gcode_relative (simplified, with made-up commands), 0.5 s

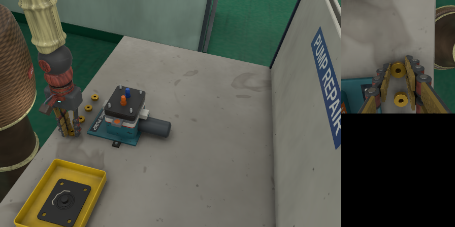R 351 -220 25, 0 0 -100, -92 40 0, 25. Camera 524 -852 737, 16 69 -71, 99 -13 10

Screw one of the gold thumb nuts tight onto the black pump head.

G91 G1 X0.3 Y2.0 Z9.4 A0.0 B0.0 C0.0 S13.8
